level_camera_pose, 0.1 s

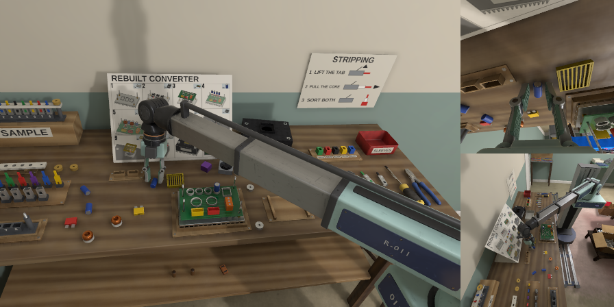R -182 728 716, -1 97 -26, 100 0 -6, 30. Base. Camera 753, 6 64 76, 100 -9 0
R454682429499597474600500494030 B500500500

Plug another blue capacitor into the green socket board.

R454684429498597474600500494030
